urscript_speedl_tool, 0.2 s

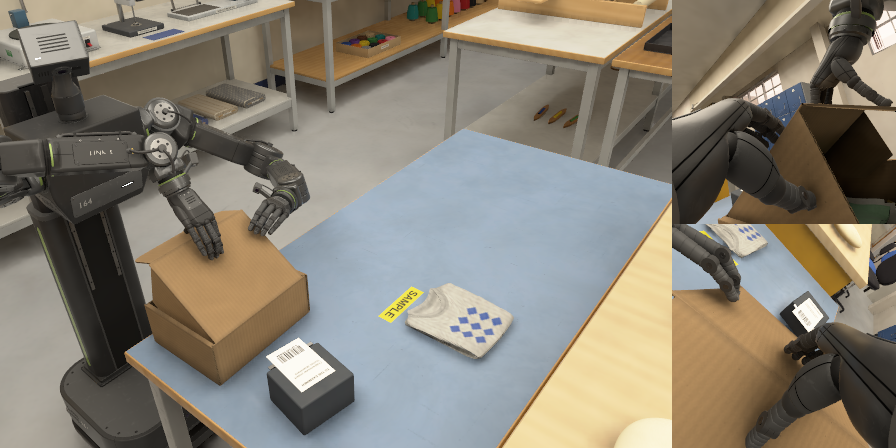R -302 680 999, -9 99 6, 77 11 -63, 81, tips 13 -12 102, 17 88 105, 3 90 106, -11 90 102, -24 88 86. L -209 712 1067, -48 46 -75, -19 78 60, 63, tips 13 -1 105, 18 -77 105, 4 -77 105, -11 -77 102, -23 -76 91. Base. Camera 882, -2 55 84, 100 4 0

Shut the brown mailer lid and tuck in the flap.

speedl(in_tool([0.000, 0.000, 0.000, 0.00, 0.00, 0.00]), a=5) # right
rq_move(0) # right
set_thumb([0.000, 0.004, 0.008]) # right
set_index([0.000, 0.000, 0.000]) # right
set_middle([0.000, 0.000, 0.000]) # right
set_ring([0.000, 0.000, 0.000]) # right
set_little([0.000, 0.000, 0.000]) # right
speedl(in_tool([-0.014, 0.002, -0.074, 0.00, 0.00, 0.00]), a=5) # left
rq_move(81) # left
set_thumb([-0.005, -0.021, 0.000]) # left
set_index([0.000, 0.024, 0.000]) # left
set_middle([0.000, 0.026, 0.000]) # left
set_ring([0.000, 0.027, 0.000]) # left
set_little([0.003, 0.035, 0.003]) # left
set_base([0.000, 0.000, 0.00])
